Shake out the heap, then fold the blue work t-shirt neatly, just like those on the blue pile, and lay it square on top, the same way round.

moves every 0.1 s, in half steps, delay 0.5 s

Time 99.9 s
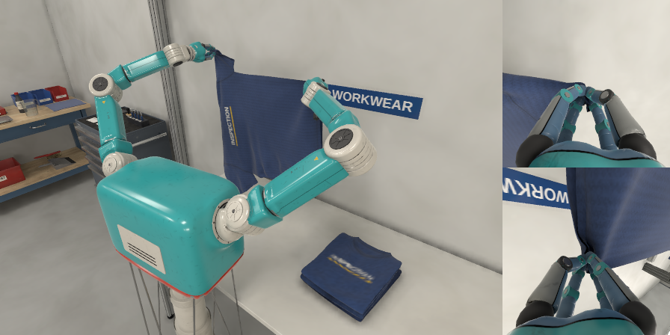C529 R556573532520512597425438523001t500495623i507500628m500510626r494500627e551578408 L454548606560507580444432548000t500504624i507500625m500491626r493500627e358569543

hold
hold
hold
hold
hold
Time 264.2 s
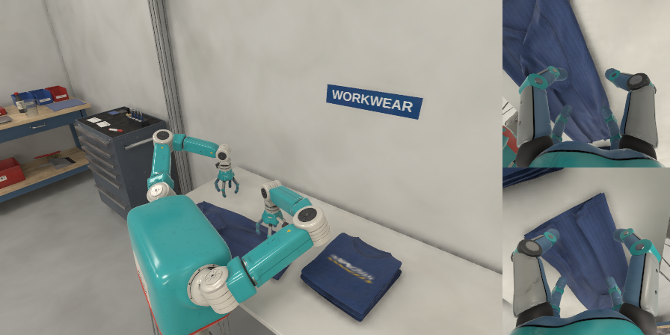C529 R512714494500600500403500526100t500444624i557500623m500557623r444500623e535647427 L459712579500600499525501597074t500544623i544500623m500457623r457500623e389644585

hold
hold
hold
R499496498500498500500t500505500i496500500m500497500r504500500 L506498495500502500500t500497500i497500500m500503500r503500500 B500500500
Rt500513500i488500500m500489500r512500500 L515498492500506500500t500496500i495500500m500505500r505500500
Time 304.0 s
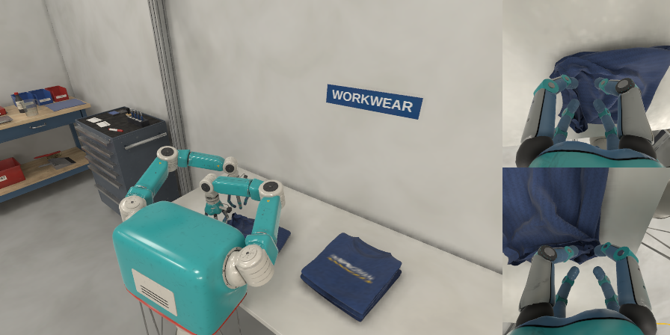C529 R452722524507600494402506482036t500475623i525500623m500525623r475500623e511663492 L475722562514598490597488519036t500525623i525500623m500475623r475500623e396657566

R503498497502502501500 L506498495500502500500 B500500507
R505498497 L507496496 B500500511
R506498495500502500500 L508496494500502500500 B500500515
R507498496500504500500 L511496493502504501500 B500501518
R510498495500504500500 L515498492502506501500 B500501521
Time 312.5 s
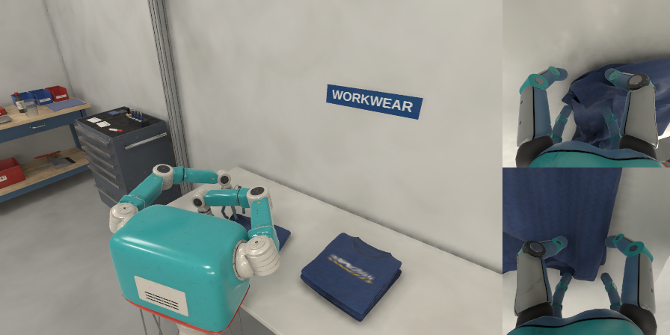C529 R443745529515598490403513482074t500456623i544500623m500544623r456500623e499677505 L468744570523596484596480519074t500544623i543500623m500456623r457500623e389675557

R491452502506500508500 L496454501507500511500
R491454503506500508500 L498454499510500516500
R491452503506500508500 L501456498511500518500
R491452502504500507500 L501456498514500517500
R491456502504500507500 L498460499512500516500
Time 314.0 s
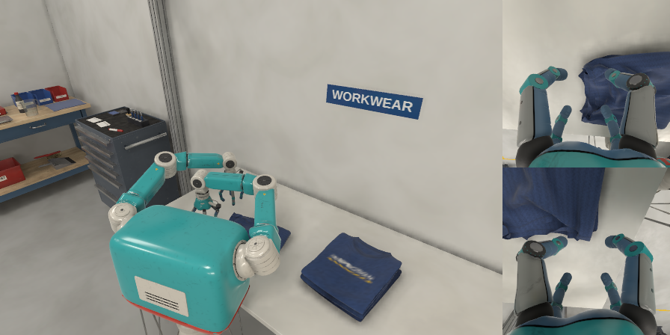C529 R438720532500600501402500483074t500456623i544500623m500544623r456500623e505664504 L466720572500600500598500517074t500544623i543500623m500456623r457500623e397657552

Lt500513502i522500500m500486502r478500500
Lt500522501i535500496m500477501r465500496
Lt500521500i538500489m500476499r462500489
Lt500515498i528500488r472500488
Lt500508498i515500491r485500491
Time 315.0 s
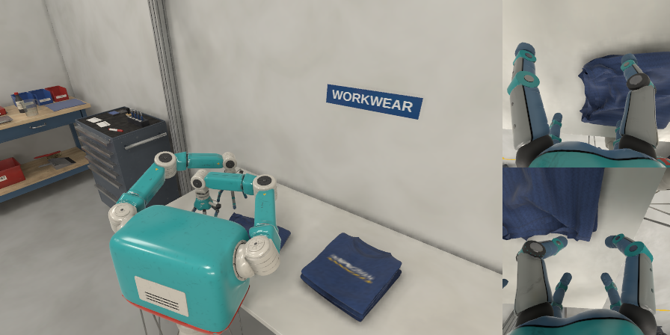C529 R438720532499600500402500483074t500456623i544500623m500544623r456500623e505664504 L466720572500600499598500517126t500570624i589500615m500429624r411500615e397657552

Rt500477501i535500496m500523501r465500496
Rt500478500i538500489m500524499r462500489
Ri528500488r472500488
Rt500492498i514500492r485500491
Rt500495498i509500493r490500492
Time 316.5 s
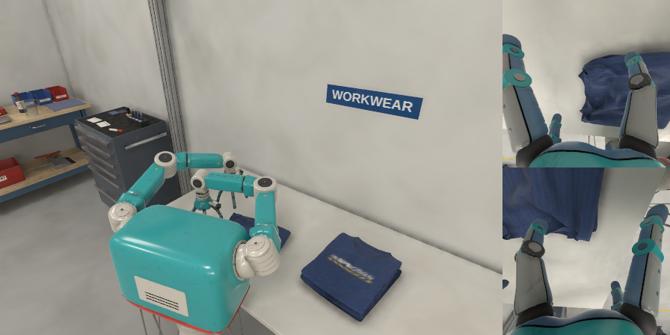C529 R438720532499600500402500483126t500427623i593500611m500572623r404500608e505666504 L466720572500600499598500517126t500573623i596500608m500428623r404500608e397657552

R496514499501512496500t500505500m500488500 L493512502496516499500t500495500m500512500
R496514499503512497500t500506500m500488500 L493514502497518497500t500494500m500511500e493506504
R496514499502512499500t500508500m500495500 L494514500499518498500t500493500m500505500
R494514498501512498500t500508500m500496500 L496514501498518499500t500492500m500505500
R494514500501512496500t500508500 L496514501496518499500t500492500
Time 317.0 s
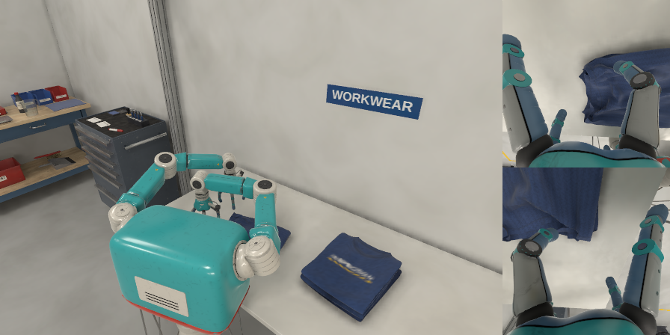C529 R437721532500600501401500486099t500443623i593500611m500555623r404500608e505669505 L465721572500600499599500512098t500556623i596500608m500445623r404500608e397658553

R496514501503512497500t500498500m500494499 L494514500497518497500t500501500i500500501m500506499r501500501
R496514501503512497500t500507499i501500499m500482497r502500502 L493512502499518498500t500492499i498500502m500518497r504500503
R496514499503512497500t500502500i503500497m500497500r500500501 L495512503498518499500t500497500i500500501m500503500r500500501
R494516498501512498500t500511499i501500499m500492499r502500502 L496514501496518499500m500495501r499500499
R494516498501512498500t500500501i503500497m500509501r499500499 L494514500497518497500t500501500i501500499
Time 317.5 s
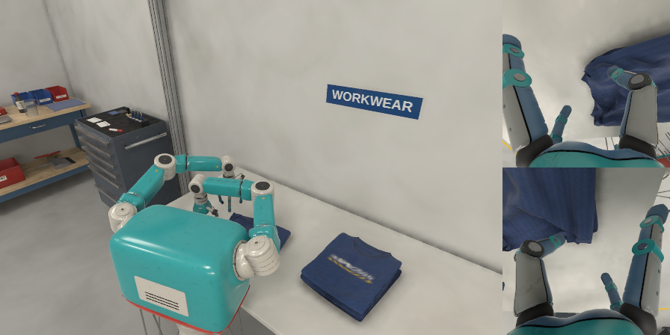C529 R436726532503600502400503498077t500454623i593500611m500544623r404500608e503671505 L464726573501600496600499495076t500546623i596500608m500457623r404500608e395660554

R496514501503512497500t500499500 L493514502499516498500
R496514501503512497500 L493514502498516499500
R496514499501512498500 L496514501496518499500i502500498
R496514499501512498500r497500497 L496512501497518497500
R496514499503512497500 L494512500499516498500
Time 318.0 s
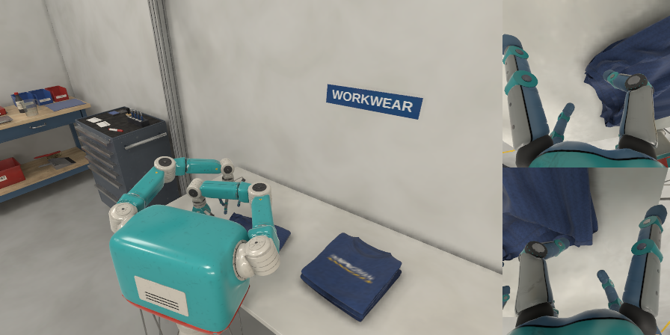C529 R435731532506600504401506509058t500462623i593500612m500533622r406500610e500673505 L463730573502600493597496478066t500541623i595500609m500462623r405500609e394664555

R494510498503510497500 L496510501498514499500
R496508499501506498500r497500497e492518500 L498508501498512499500
R498504499501504498500e496524499 L498504499498508499500
R498502499e498518499 L498502499500504500500
R498500499502502501500e500510500
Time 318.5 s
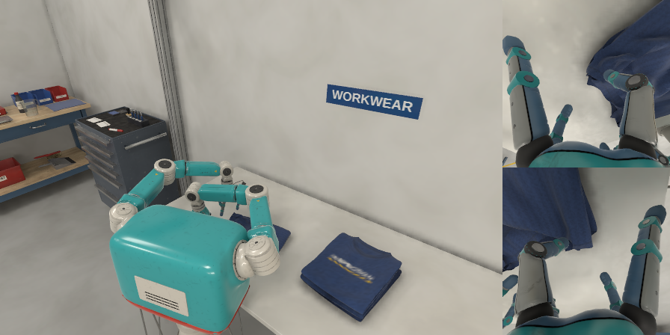C529 R435735533509599505403508521069t500459623i592500612m500541623r406500610e497675505 L461735574503599490593493463069t500541623i594500610m500459623r404500608e393668555

hold
R501496498500500500500
hold
hold
R499500498 L499498498
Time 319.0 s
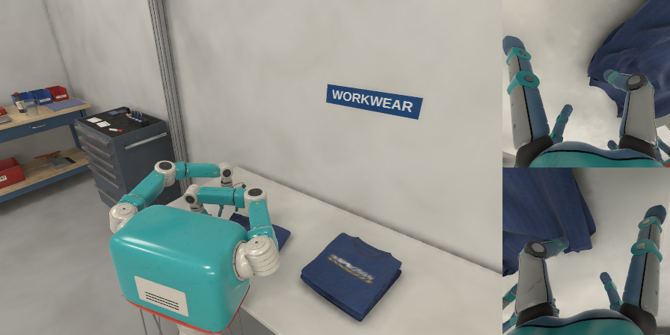C529 R434737533511599505404509526070t500459623i592500612m500542623r406500610e495679505 L461737575502599488589493456069t500541623i594500610m500459623r404500608e393670555

R500502500 L499502498
R500508500 L497506497
R502512501 L497512495
R502516501 L499514496
R504518501 L499516496
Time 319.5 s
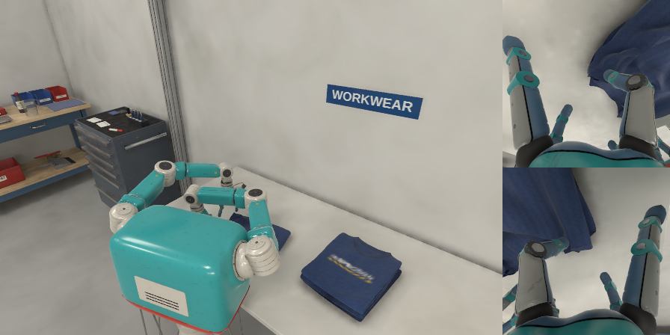C529 R434737533511599505404509526070t500459623i592500612m500542623r406500610e496679505 L461737575502599489589493456069t500541623i594500610m500459623r404500608e393670555

R504518501 L499516496501502498500
R502516499 L500516494
R503514497 L502514494
R503514497 L504514495
R505510497 L503512497
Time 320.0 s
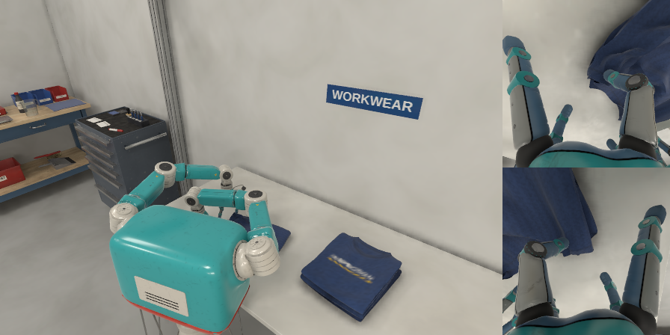C529 R434741533511599505404509526070t500459623i592500612m500542623r406500610e496681505 L460740574502599489589493456069t500541623i594500610m500459623r404500608e393671556

R504508495 L503508497
R504506493 L506506495
R507504490 L509504492
R511502484 L513502491
R512502481 L517502491
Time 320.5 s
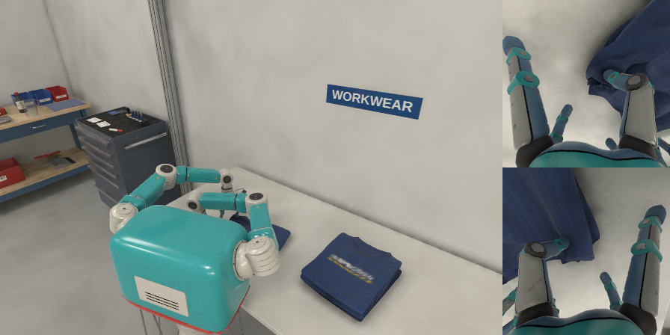C529 R436746533511599505404509526070t500459623i592500612m500542623r406500610e497684504 L461745573503599489589492455069t500541623i594500610m500459623r404500608e393674556

R512502483498500499500 L517502491
R511502484 L515500492
R508500486 L512498493
R506498487 L511498493
R503498490 L508498494
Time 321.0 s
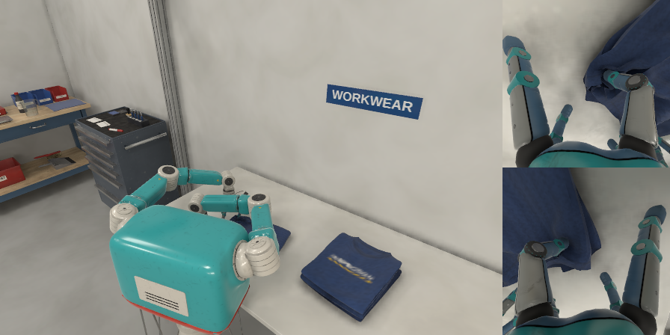C529 R438748531511599506404509526070t500459623i592500612m500542623r406500610e499685504 L463747572503599489589492455069t500541623i594500610m500459623r404500608e395676555

R502498494
L501498498
Lt500501501
hold
hold
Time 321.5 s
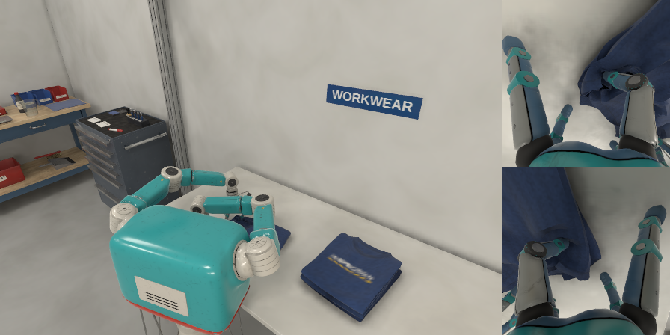C529 R440749528511599505404510526069t500459623i592500612m500542623r406500610e503686504 L467748570503599489589492455069t500541623i594500610m500459623r404500608e399677554

Lt500501500
hold
hold
Lt500502500
hold
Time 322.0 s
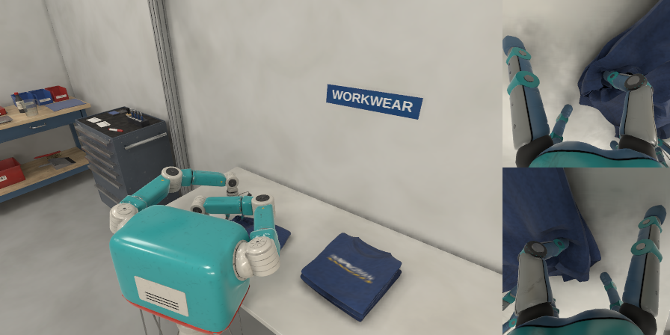C529 R440749527511599505404510526069t500459623i592500612m500542623r406500610e503686504 L467748570503599489589492455069t500541624i594500610m500459623r404500608e399677553

hold
hold
hold
Lt500500499
R501500498 L501498498
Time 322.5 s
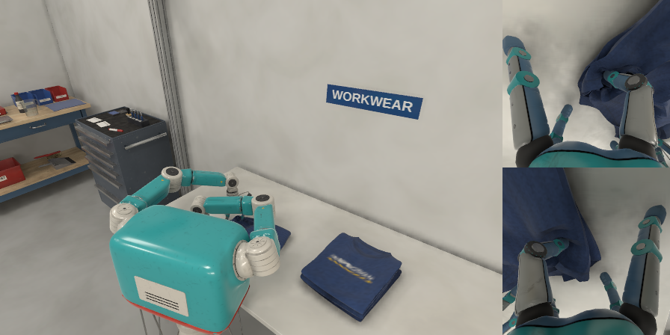C529 R440749527511599505404510526069t500459623i592500612m500542623r406500610e503686504 L467748570503599489589492455070t500542623i594500610m500459623r404500608e399677553

R501502498 L501500496
R501502498 L501502496
R500502500t500499500 L499504498
L499504498t500501501
R499500498 L499504498
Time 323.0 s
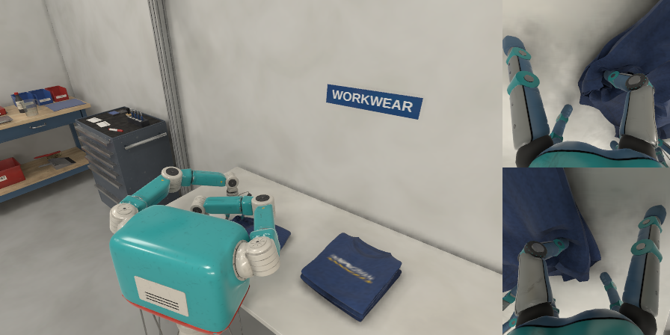C529 R440749527511599505404510526069t500459623i592500612m500542623r406500610e503686504 L467748570503599489589492455070t500542623i594500610m500459623r404500608e399677553

R499500498
hold
R500500500
Rt500499501
R501502498 L499504498t500502501
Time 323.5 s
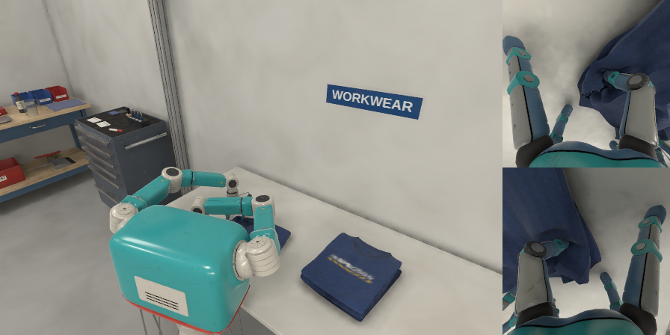C529 R440750527511599505404510526070t500459623i592500612m500542623r406500610e503686504 L468749570503599489589492455069t500541622i594500610m500459623r404500608e400677553

hold
hold
L499502498499500502500
hold
hold
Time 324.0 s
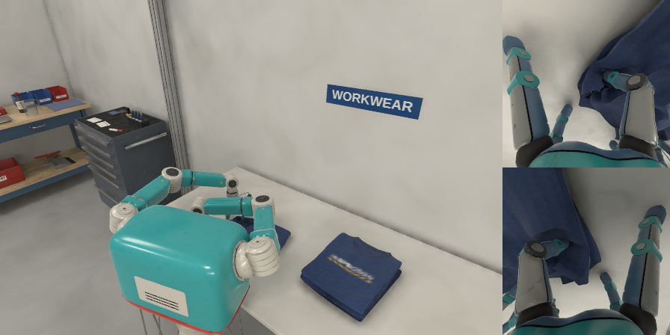C529 R440750527511599505404510526070t500459623i592500612m500542623r406500610e503687504 L468749570504599489589491455069t500541623i594500610m500459623r404500608e399678553

R502500499t500502500m500498500r498500498 L501504496499500498500t500499500m500503500
R505500497t500505500m500495500 L504506495497500495500t500495500m500505500
R507500498500500500500t500505500 L504506495497500495500t500495500
R507500498501500498500t500505500m500495500 L506506493497500497500t500495500m500505500
R507502498t500505500m500495500 L506506493497500497500t500495500m500505500
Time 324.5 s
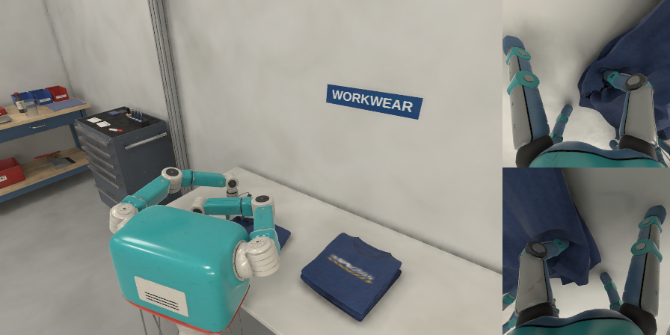C529 R440750527512599505404510526069t500459623i592500612m500542623r406500610e503687504 L468749570504599488589491455069t500541623i595500610m500459623r404500608e399678553

R507502498501500498500t500505500m500495500 L506506493t500495500m500505500
R507500498t500505500m500495500 L506506493497500497500t500495500
R505500497499500498500t500505500m500495500 L506506493497500495500t500495500m500504501
R507500498t500505500m500495500 L504506495497500495500t500495500m500504501
R507500498499500498500t500505500m500495500 L504508495t500495500m500504501
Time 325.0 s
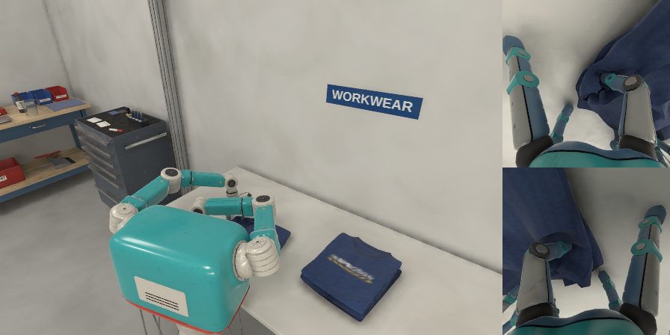C529 R442750527513599505404511526059t500465623i592500612m500536623r406500611e504687504 L469749569508599486589487456061t500536623i595500610m500461623r404500608e398678554

R507502498499502498500t500505500m500495500 L506508493497500495500t500495500m500504501
R505502497499502496500t500504500m500495500 L506508493495500494500t500495500i501500499m500504501
R505500497499500496500t500504500m500495500 L504508493495500494500t500495500m500504501
R505500497499500496500t500504500m500495500 L506508493496500493500t500495500m500504501
R507502498497500495500t500504500m500495500 L506508493496500493500t500495500m500503501
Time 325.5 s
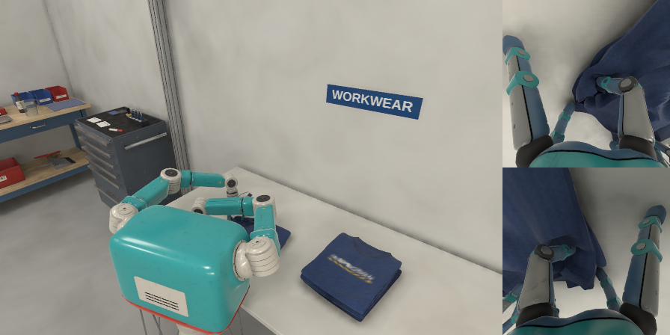C529 R444750526515599504404514526044t500472623i592500612m500529623r406500611e504686504 L470749569511598485588484456049t500529623i595500610m500467623r404500608e398679554

R505502497498500493500t500504500m500495500 L504508493494500492500t500495500m500503501
R507502498498500493500t500504500m500495500 L504508493494500492500t500495500m500503501
R507502498498502491500t500504500m500495500 L504506495496500493500t500495500m500503501
R507502498497502489500t500504500m500495500 L506506495497500495500t500495500m500502501
R505502497497500489500t500504500m500495500 L506506493t500495500m500502501
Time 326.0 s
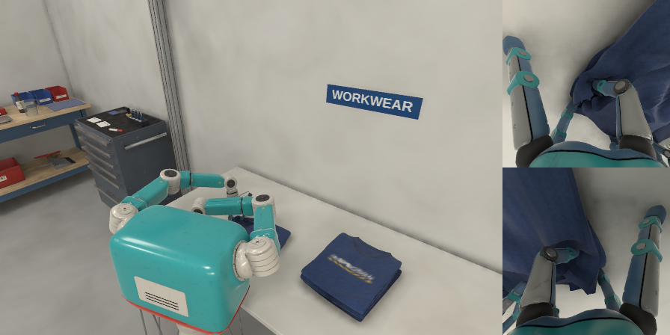C529 R445750526519598503405518526032t500478623i592500612m500523623r406500611e503686504 L472749568516597483588478457034t500521623i594500610m500474622r404500608e397680554

R507502498498500493500t500504500m500495500 L506504493t500495500m500503501
R507500498t500504500m500495500 L506504493t500495500
R507500498t500505500m500495500 L506504493t500494500m500504501
R506500495t500505500m500494499 Lt500494499m500505500
R505500497t500505500m500493499 Lt500499500m500506500
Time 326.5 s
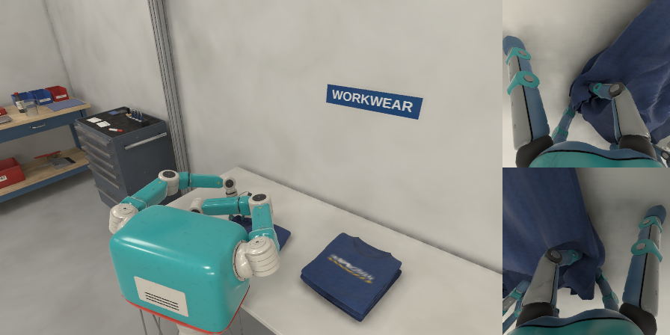C529 R447750525527596501407526527020t500483623i592500612m500517623r406500611e501685504 L473749567522596480586472458023t500515623i594500610m500479622r404500608e395682555

R502502499498500499500t500500499m500494499 L501506496m500507499
R502502499t500510495i503500498m500484492r499500499 Lt500493497m500510496r500500501
Rt500519488i501500500m500472481r501500501 Lt500484491i499500500m500521488r503500503
Rt500525483i497500502m500466472r504500503 Lt500477484i497500503m500531478r505500504
Ri494500505m500468474r505500504 Lt500478484i495500504m500530479r507500506
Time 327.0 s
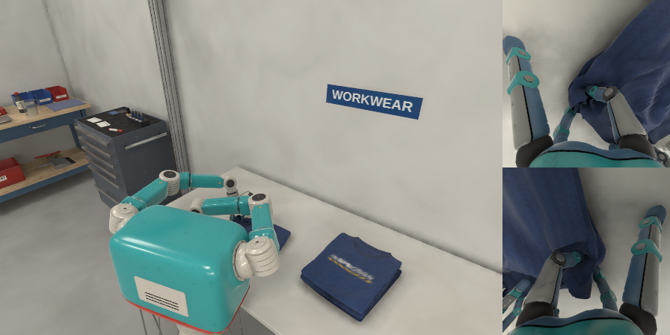C529 R448750525529596500408528526013t500488624i592500612m500514625r406500611e500685504 L475749566522595480586471458015t500509624i594500610m500480624r404500608e396682554

Rt500521485i494500504r506500504 Li495500504m500528480r506500505
Ri497500502r505500504 Li495500503r504500503
Ri498500501r505500504 Li496500503r503500502
Ri496500503r505500503 Li496500502r503500502
Ri495500503r502500501 Li496500503
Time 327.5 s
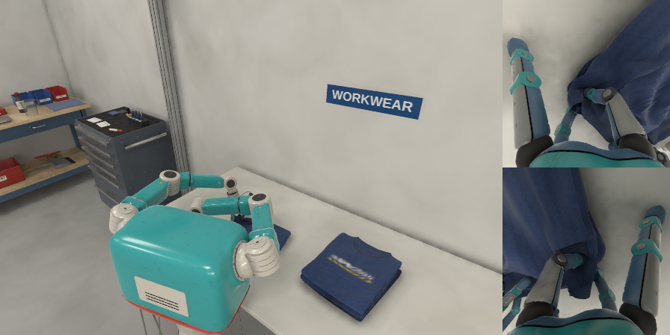C529 R448750525530596500408529526005t500491622i590500614m500510623r409500613e500685504 L475749566522595480586471458004t500504621i591500613m500487621r408500613e397682554

Ri497500502r501500501 Li497500502r502500501
Rr503500501 Li497500502r502500501
Ri499500500r503500501 Li501500499r502500501
Ri499500500r502500501 Lr503500502
Ri499500500r504500502 Lr504500502
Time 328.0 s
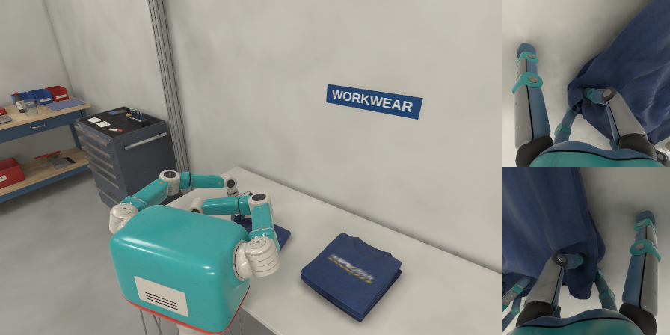C529 R448750525530596500408529526005t500491622i584500618m500510623r417500618e500685504 L475749566522595480586471458003t500504621i584500618m500487621r415500617e397682554

Ri497500501
Ri496500502 Lr502500501
Ri496500502r502500501 Lr502500501
Rr502500501 Lr502500501
Ri498500501
hold
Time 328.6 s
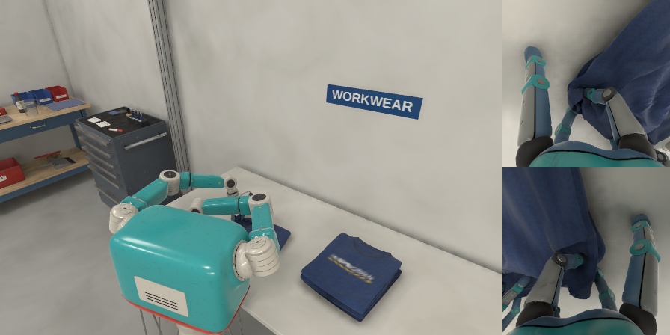C529 R448750525530596500408529526005t500491622i580500620m500510623r421500620e500685504 L475749566522595480586471458003t500504621i581500620m500487621r420500620e397682554

R501498498 L499504498499500502500r501500500
R501496498 L499500498
R501490496 L499494498r502500500
R504484495501500502500 L501488496501500504500r502500501
R504478495501500504500 L504480495
R504472495501498504500 L506472493503502505500
R504468495499498504500 L506468495503502505500
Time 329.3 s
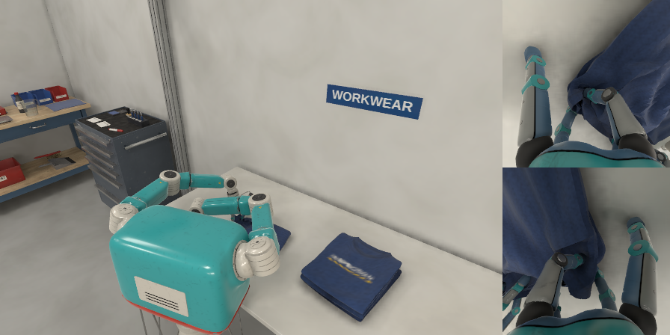C529 R448750525529596500408529526005t500491622i576500622m500510623r424500622e500685504 L475749566522595479586471458003t500504621i581500620m500487621r423500621e397682554

R506466495499500504500 L506468495503500505500
R506466493501500504500 L506466493503500505500
R506468493501498504500 L504468493501500504500
R504468493501498504500 L506468493501500504500
R504468495 L506468495503500505500
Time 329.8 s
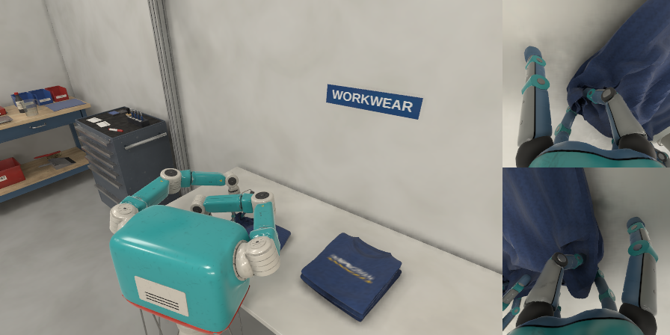C529 R449745524527596500407526526005t500491622i576500622m500509623r424500622e503683504 L476744565518596480587475457003t500503621i581500620m500487621r425500622e398679554

R506466495501500504500 L506466495503500503500
R506466493501500504500 L506466493503500503500
R506468493501500504500 L506468493503500503500
R506470493 L506470493503500503500
R506472495501500502500 L504474493501500502500
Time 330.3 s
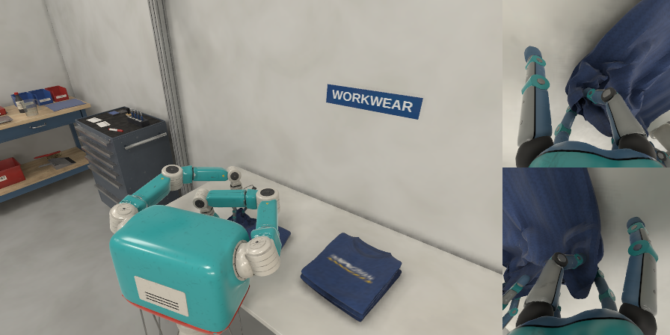C529 R451737523523597501406522525005t500492622i576500622m500509623r424500622e508679504 L477736564514597482588479457003t500503621i581500620m500487621r425500622e401674553

R503476497501500502500 L504476495501500502500
R503484497499500502500 L501482496501500502500
R501488496499500502500 L501488496
L501492498
hold
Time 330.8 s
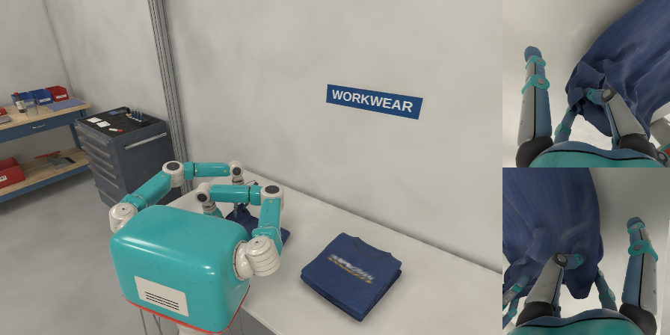C529 R452729522520598501405519525004t500492622i576500622m500509623r424500622e512675504 L479729563511598484588483456003t500503621i581500620m500487621r425500622e404669551

hold
hold
hold
hold
hold
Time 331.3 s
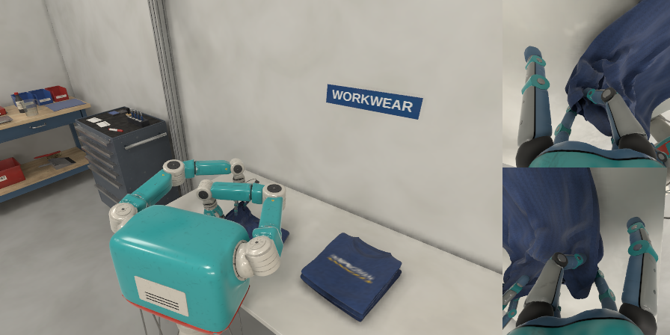C529 R453726522517598502405517525004t500492622i576500622m500509623r424500622e514674504 L479726563510598485588485456003t500503621i581500620m500487621r425500622e405667551

R501492498e500486500 L501492498
R501486498e498470499 L501486498
R499476498e503462497 L501474498499498502500
R499468498500498500500e499466498 L501464498499498504500
R501460496 L501456496499498504500
R501452496500498500500 L503448497499498504500
R501446496501498498500e500458494 L503442497497498503500
R501446496501496498500e497444491 L501440496497498503500
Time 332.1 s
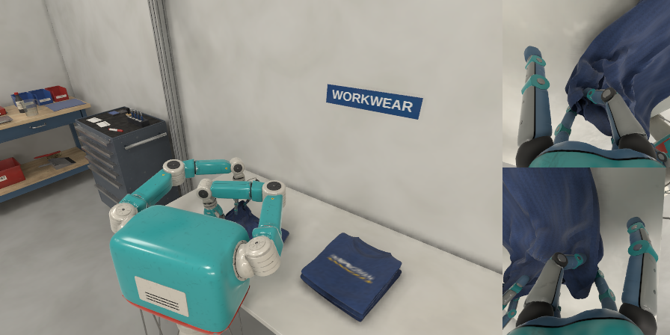C529 R453724522518598501405517525004t500492622i576500622m500509623r424500622e514671503 L479724563510598485589485456003t500503621i581500620m500487621r425500622e405666550

R501444496e499450489 L499440496499496504500
R501444496500498500500e501460490 L501438498501496502500
R502444494500496500500e502458488 L499438498502496501500
R504444495499494502500e503450484 L498436499502494499500
R502442494498494501500e503456484 L496436499502494499500
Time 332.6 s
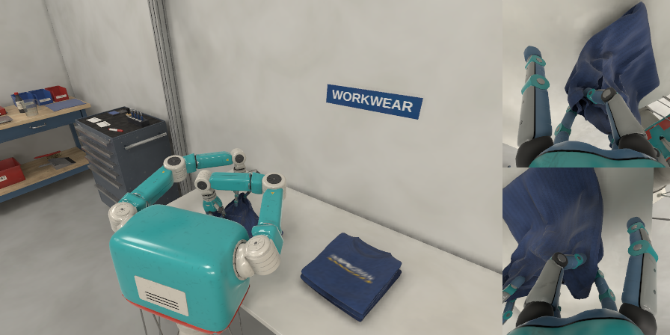C529 R453713522518598502404517524004t500492622i576500622m500509623r424500622e514661502 L480712562506598483590487458003t500503621i581500620m500487621r425500622e408660548

R504442495498496501500e502466486 L496438499502494499500
R506446493498496501500e503464484 L496444499502494499500
R506448493498494499500e502456480 L496446499501490498500
R507452492498490499500e503466482 L494452500500484500500
R509454492499486502500e511476484 L487456502501478502500
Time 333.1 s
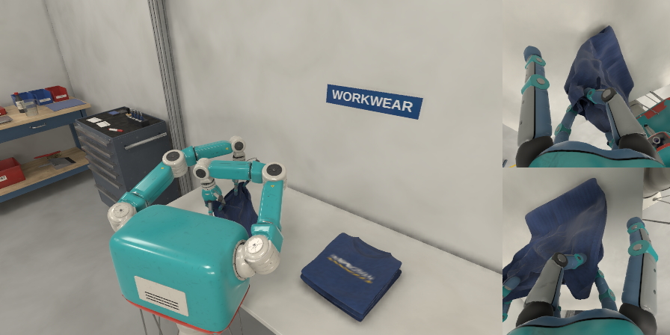C529 R454698521517598502403516520004t500492622i576500622m500509623r424500622e514648499 L480695562506599485592488462003t500503621i581500620m500487621r425500622e410652545

R515458492501482502500e517472480 L484460506501474502500
R519460491502478501500e520468475 L480462504501474502500
R522462488502476501500e523476478 L475464505501474502500
R524464489501476502500 L475466505501474502500
R528466490499476502500 L477470506499474502500
